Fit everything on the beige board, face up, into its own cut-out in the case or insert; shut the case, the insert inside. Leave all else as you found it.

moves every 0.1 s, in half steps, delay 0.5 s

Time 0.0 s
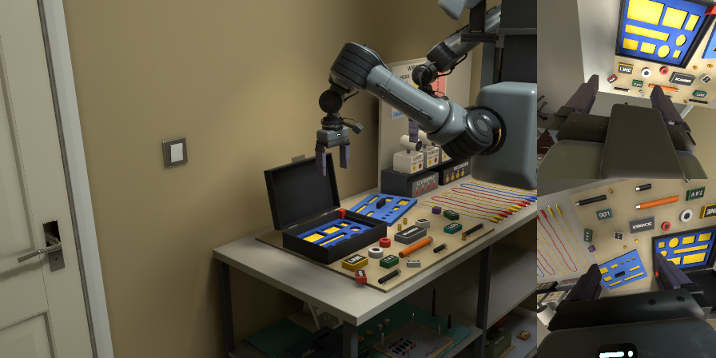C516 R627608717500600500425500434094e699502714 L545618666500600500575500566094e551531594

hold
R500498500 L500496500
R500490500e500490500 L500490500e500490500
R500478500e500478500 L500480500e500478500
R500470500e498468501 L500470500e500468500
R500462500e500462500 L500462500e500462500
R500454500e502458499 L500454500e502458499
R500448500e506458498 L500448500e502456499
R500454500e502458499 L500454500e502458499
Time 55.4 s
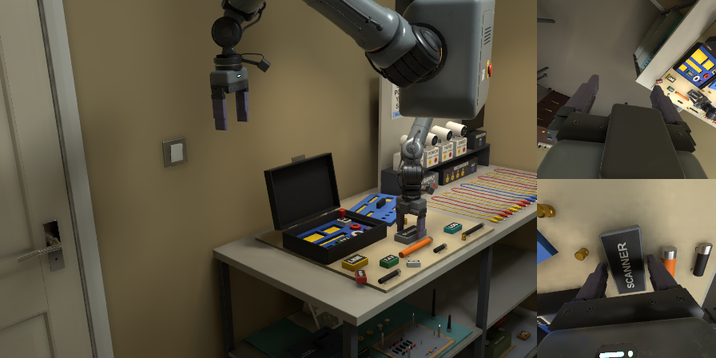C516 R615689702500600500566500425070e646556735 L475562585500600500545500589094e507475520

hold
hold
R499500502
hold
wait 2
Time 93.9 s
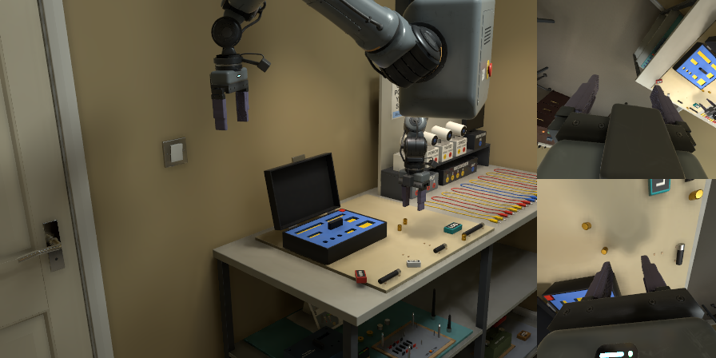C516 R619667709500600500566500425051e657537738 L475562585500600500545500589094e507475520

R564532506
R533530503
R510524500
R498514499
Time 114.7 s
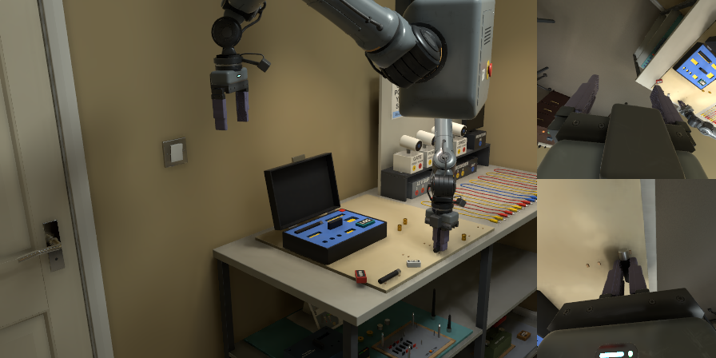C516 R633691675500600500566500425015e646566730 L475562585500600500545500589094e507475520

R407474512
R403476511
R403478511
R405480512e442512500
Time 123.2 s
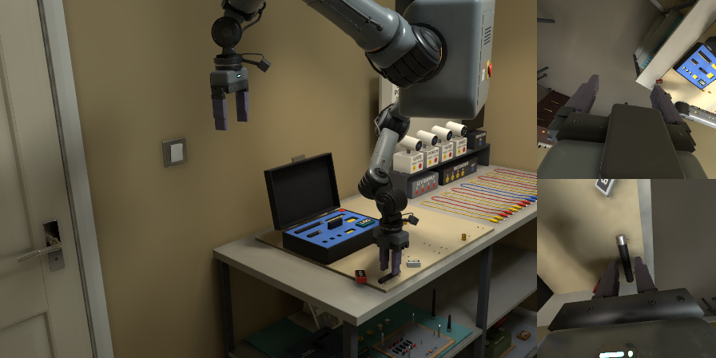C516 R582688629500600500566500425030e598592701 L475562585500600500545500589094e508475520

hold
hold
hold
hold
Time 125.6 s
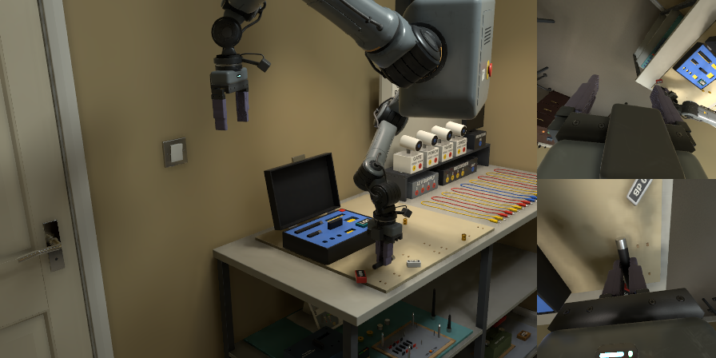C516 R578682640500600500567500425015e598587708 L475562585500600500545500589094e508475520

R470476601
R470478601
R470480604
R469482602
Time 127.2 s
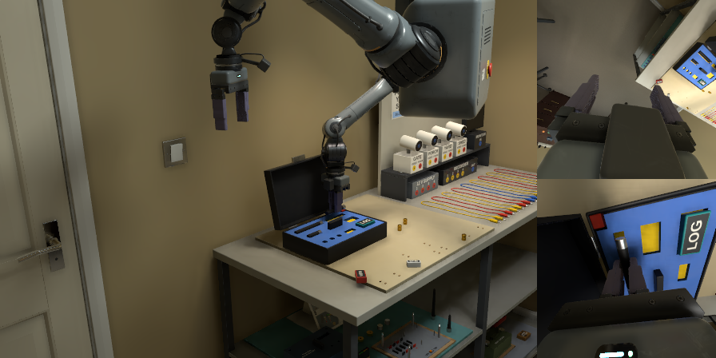C516 R553672723500600500566500425015e610556736 L475562585500600500545500590094e507475520

hold
hold
hold
hold
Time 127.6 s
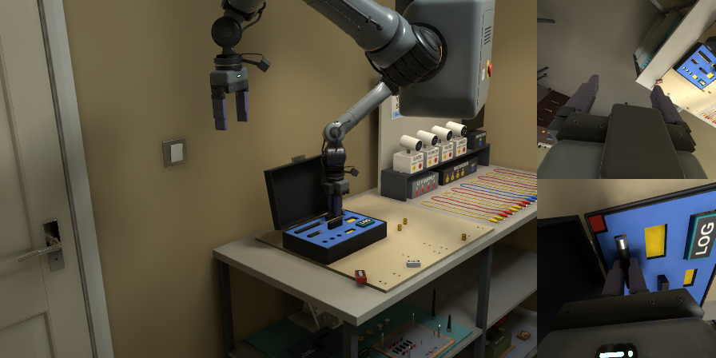C516 R553676723500600500566500425015e609558735 L475562585500600500545500589094e507475520

hold
hold
hold
R500502500
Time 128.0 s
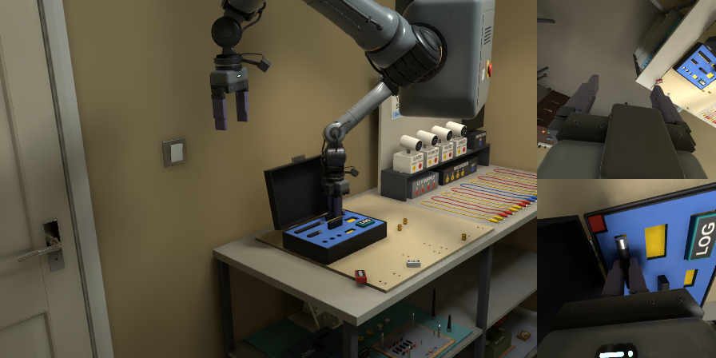C516 R553676723500600500566500425015e609558735 L475562585500600500545500589094e507475520

R497506500
R498508499
R500510500500500500510
R502508501
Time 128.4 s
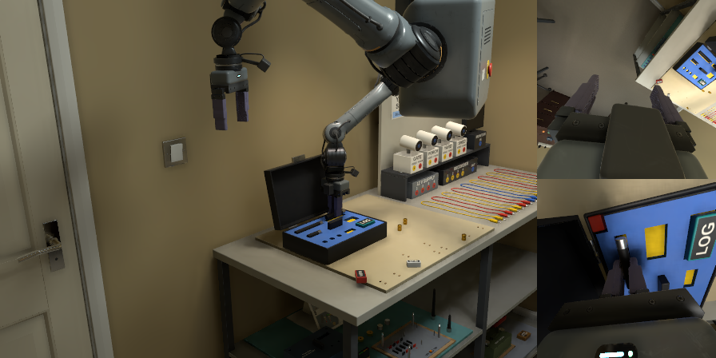C516 R553676723500600500566500425015e609558735 L475562585500600500545500589094e507475520

R500504500
hold
hold
hold
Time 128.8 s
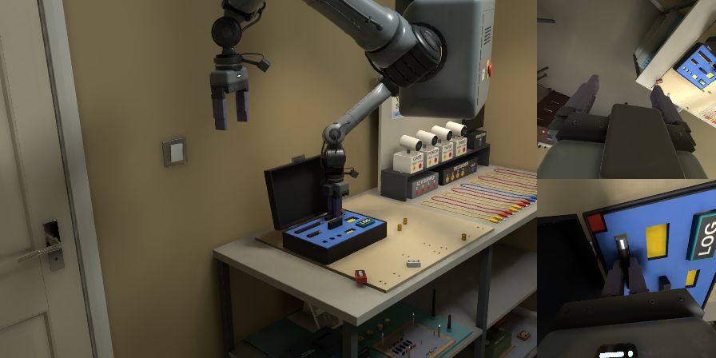C516 R553677723500600500566500425015e608559734 L475562585500600500545500589094e507475520

hold
hold
hold
hold
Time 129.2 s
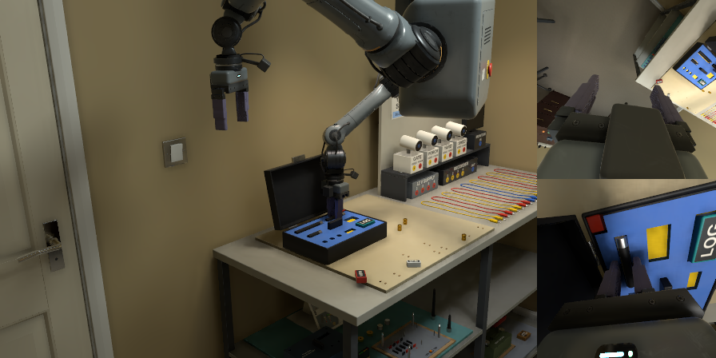C516 R553678724500600500566500425025e608559734 L475562585500600500545500589094e507475520

hold
R500486500
R506474499
R534472506500496500500
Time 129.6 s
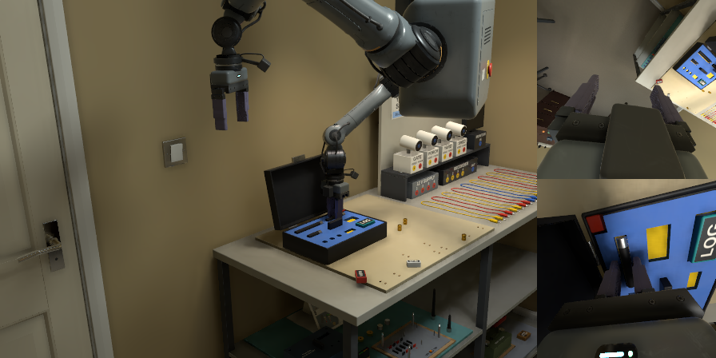C516 R553678723500600500566500425025e608559734 L475562585500600500545500589094e507475520

R565476510500492500500
R586486513500490500500
R591496513498490499505
R594502512498490499500e566470513
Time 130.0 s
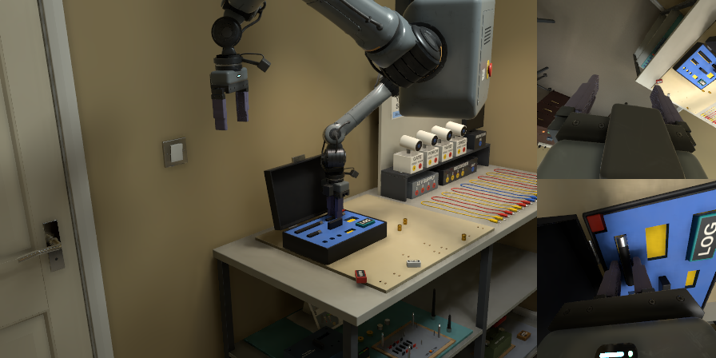C516 R553676723500600500566500425025e608559734 L475562585500600500545500589094e507475520

R595502515500490500500
R595502515500488500500
R594506512500488500500
R594508512500490500500
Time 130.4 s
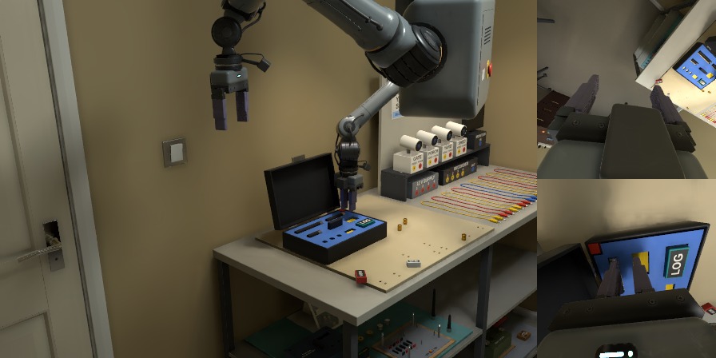C516 R568672726500600500570500429025e620553739 L475562585500600500545500589094e507475520

R593508514500490500500
R593510514500490500500
R589514513500490500500
R573520511500492500500
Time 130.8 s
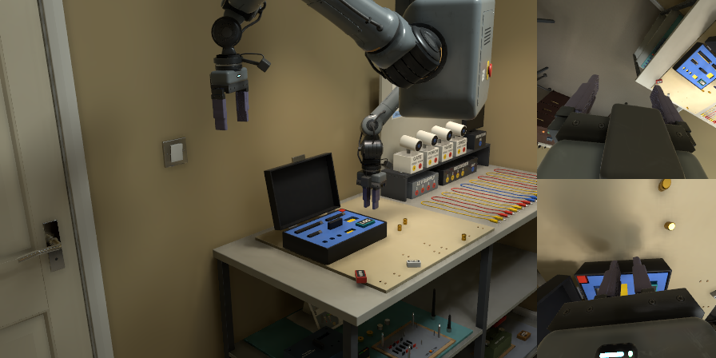C516 R589672729500600500576500435025e635547741 L475562585500600500545500589094e508475520

R554526509500494500500
R529526505500496500500
R509520502
R498512499
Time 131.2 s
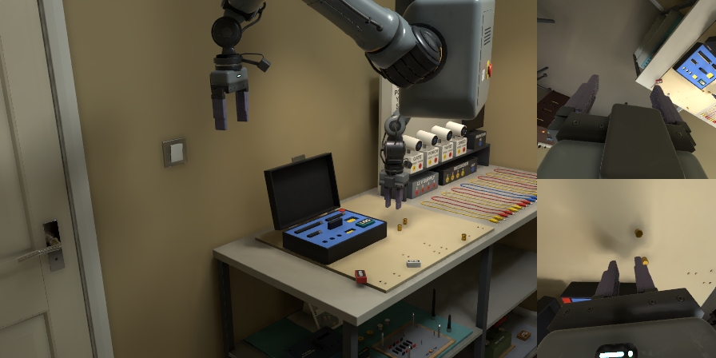C516 R610675732500600500581500442030e648542740 L475562585500600500545500589094e508475520

hold
hold
hold
hold
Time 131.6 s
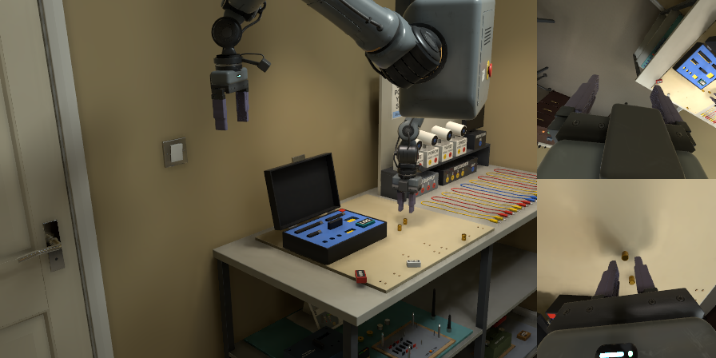C516 R619680734500600500584500445030e651541739 L475562585500600500545500589094e508475520

hold
hold
hold
hold
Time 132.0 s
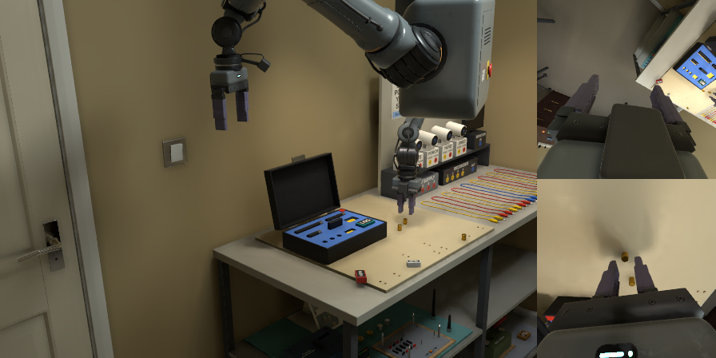C516 R619681734500600500584500445030e650542739 L475562585500600500545500589094e508475520

hold
hold
hold
hold
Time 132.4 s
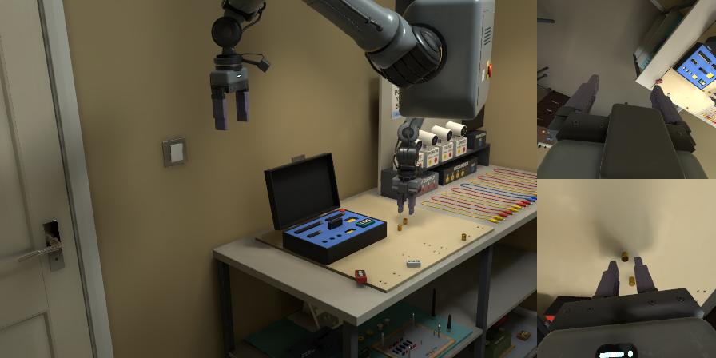C516 R619681734500600500583500445030e650542739 L475562585500600500545500589094e508475520

hold
hold
hold
hold
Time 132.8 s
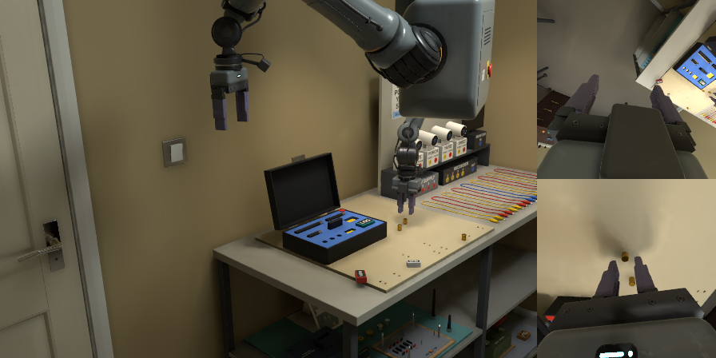C516 R619681734500600500583500445030e650542739 L475562585500600500545500589094e508475520

R500520503
R499538504
R496538502
R499528502
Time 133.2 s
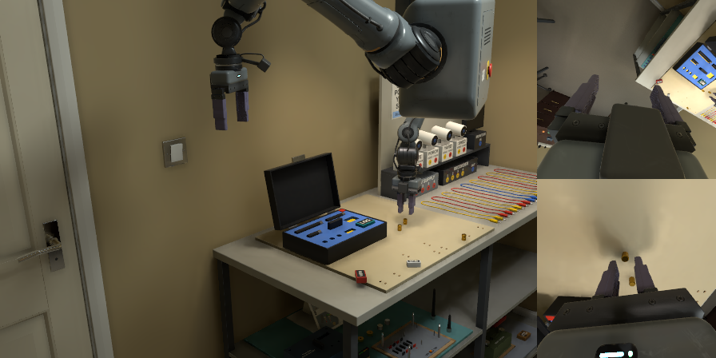C516 R619681734500600500583500445030e650542739 L475562585500600500545500589094e508475520

R500516500
R500506500
hold
R500500500500500500477
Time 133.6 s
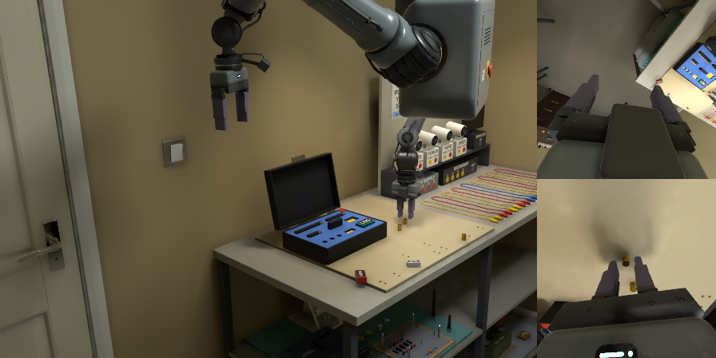C516 R619685734500600500583500445030e648546739 L475562585500600500545500589094e508475520

hold
hold
hold
hold
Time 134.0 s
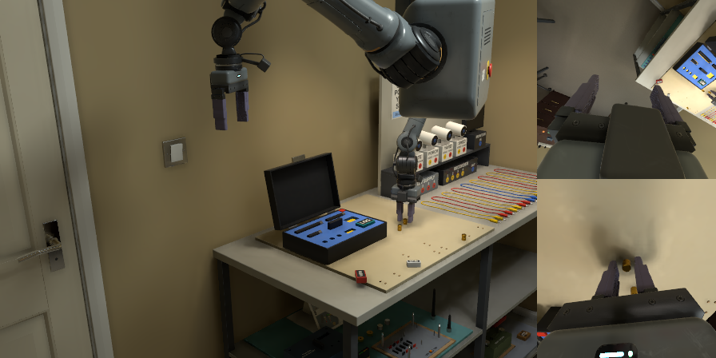C516 R619689735500600500583500445030e646549738 L475562585500600500545500589094e508475520

hold
hold
hold
hold
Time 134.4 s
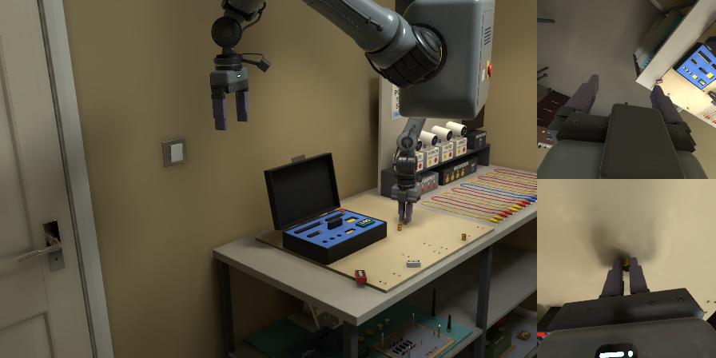C516 R619689735500600500583500445014e646549738 L475562585500600500545500589094e508475520

hold
hold
hold
hold
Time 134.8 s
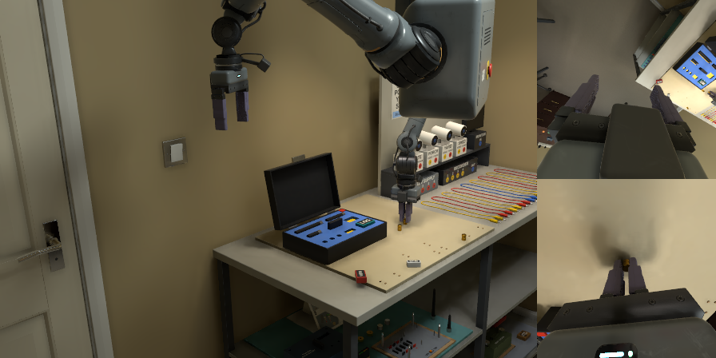C516 R619689735500600500583500445013e646549738 L475562585500600500545500589094e508475520

hold
R500484500
R497468498
R478454483
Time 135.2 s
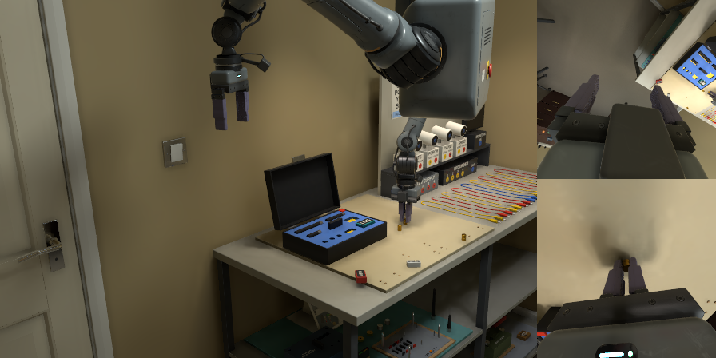C516 R619689735500600500583500445013e646549738 L475562585500600500545500589094e508475520

R454446464e502472507
R434452451
R426462445
R424470438
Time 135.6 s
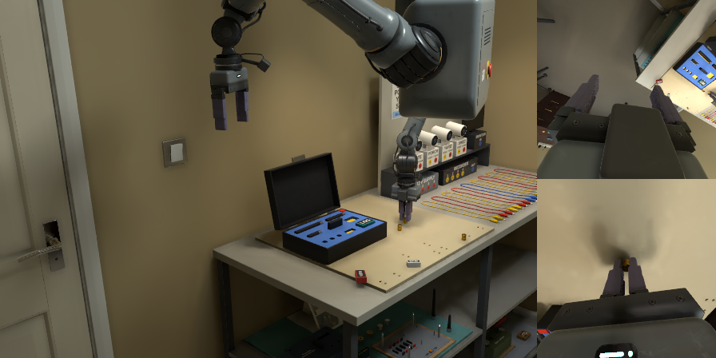C516 R619687734500600500583500445013e647548739 L475562585500600500545500589094e508475520

R421474439
R419480438
R419482438
R421484439e430528499
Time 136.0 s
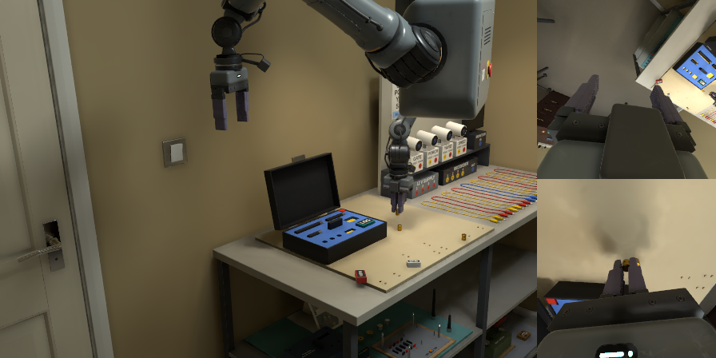C516 R608676726500600500583500445013e647543740 L475562585500600500545500589094e508475520

R421486439e422528496
R419486438e420530489
R419488438e418532482
R419492438e416532478
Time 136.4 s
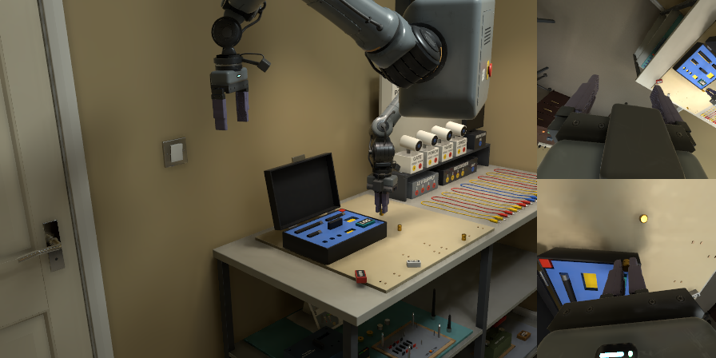C516 R590671712500600500583500445013e639547740 L475562585500600500545500589094e508475520

R419494438e414530471
R419496438e413528465
R418498439e415526459
R419502438e417524453
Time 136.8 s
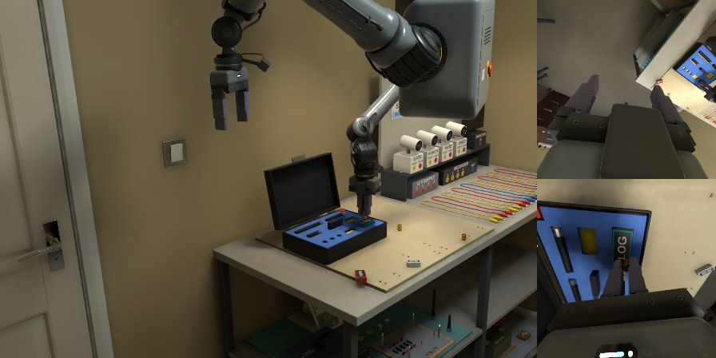C516 R573667698500600500584500445013e622554739 L475562585500600500545500589094e508475520

R425508440
R437518451
R454526464
R476528482
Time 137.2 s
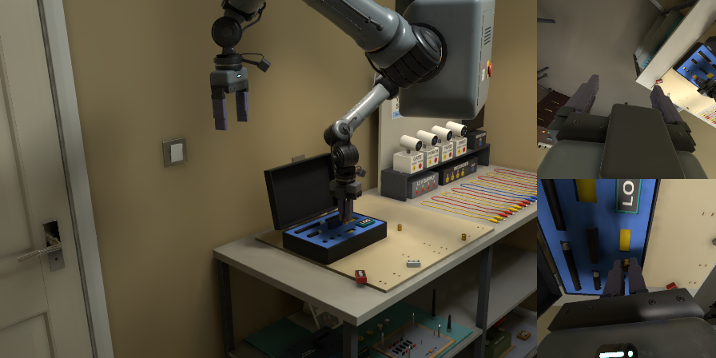C516 R555666684500600500584500445013e603561732 L475562585500600500545500589094e508475520

R494524495
R500514503
R500508503
R500504500
